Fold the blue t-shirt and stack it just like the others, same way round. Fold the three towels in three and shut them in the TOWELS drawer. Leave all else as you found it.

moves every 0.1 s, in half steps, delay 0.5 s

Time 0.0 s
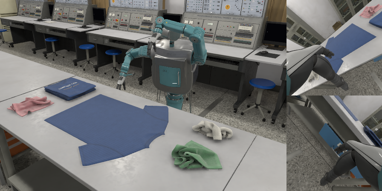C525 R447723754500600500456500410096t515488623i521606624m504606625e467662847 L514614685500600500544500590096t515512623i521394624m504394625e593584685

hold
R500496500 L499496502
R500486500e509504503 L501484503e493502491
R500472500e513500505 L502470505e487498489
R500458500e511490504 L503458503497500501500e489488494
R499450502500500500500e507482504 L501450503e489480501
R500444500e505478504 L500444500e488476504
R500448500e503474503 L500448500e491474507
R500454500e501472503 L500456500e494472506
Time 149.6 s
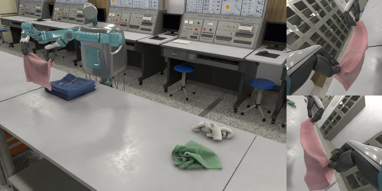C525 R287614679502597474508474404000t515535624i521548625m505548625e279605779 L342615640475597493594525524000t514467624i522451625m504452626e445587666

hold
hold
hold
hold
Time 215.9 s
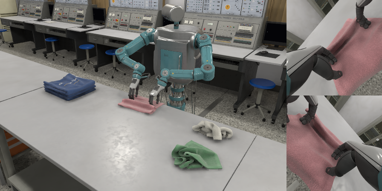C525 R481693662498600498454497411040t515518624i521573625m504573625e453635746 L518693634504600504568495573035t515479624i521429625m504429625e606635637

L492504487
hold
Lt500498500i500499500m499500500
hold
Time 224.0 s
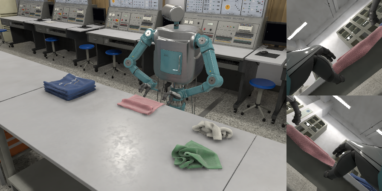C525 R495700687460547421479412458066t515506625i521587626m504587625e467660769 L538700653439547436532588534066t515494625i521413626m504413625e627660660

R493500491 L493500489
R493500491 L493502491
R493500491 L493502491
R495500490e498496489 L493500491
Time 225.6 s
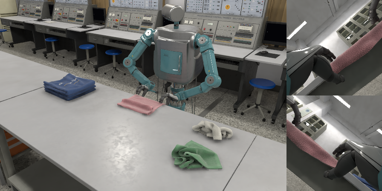C525 R490700679460547421479412459066t515506625i521587626m504587625e466659765 L532701645440547435532588535066t515494625i521413626m504413625e623659658

R493498491 L495500490
R493500491 L494500492
R494500492 L493500491
R494498492 L493500489
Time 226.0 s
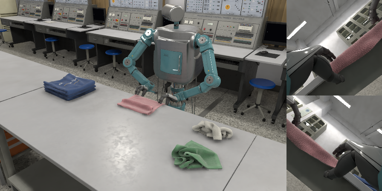C525 R489700678460547421479412459066t515506625i521587626m504587625e466659764 L531701643440547435532588535066t515494625i521413626m504413625e621659657

R495498490 L493498489
R494498492 L494498492
R498496495 L496496494
R498492499 L498492499
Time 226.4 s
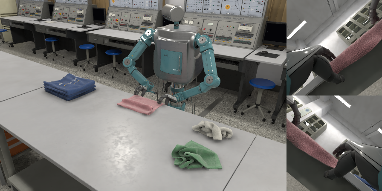C525 R487700676460547421479412458066t515506625i521587626m504587625e466658763 L529701641440547435532588535066t515494625i521413626m504413625e621659656

R499488502 L501488503
R501488503 L503488503
R503490503 L503490503
R503490503 L503490503
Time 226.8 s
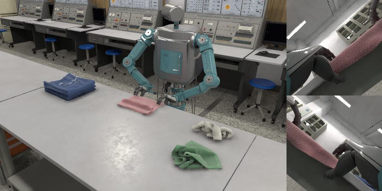C525 R486699674460547421479412458066t515506625i521587626m504587625e466658763 L528700639440547435532588535066t515494625i521413626m504413625e620658656

R501490503 L502492505
R501492503 L504492508
R502494505 L506494508
R502494505e495496496 L506494508
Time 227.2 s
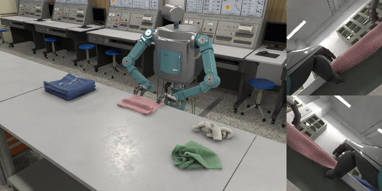C525 R486697674460547421479412458066t515506625i521587626m504587625e464657763 L528698639440547435532588535066t515494625i521413626m504413625e621657655

R503492503 L506494508
R501492503 L506492506
R503492503 L506492506
R503492503 L504492508
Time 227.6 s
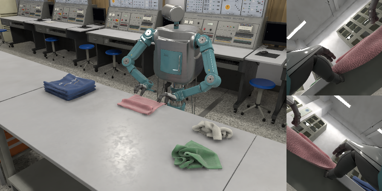C525 R487695675460547421479412458066t515506625i521587626m504587625e464657764 L529696640440547435532588535066t515494625i521413626m504413625e622657655

R502492505 L504492506
R502492505 L502490505
R503492503 L502490505e500494494
R501492503 L503490503
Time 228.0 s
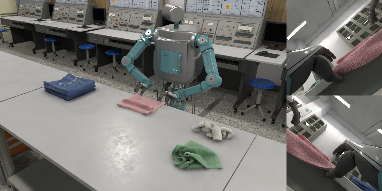C525 R487694676460547421479412458066t515506625i521587626m504587625e463656764 L530695642440547435532588535066t515494625i521413626m504413625e624657655

R501492503 L501488503
R501492503 L501490503
R502494501 L502492501
R502496501 L502492501
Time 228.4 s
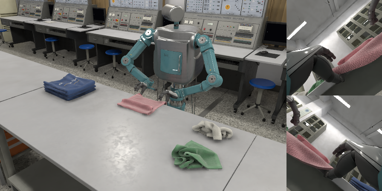C525 R488692677460547421479412458066t515506625i521587626m504587625e462656765 L531693643440547435532588535066t515494625i521413626m504413625e625656654

R502496501 L500492500
hold
hold
hold
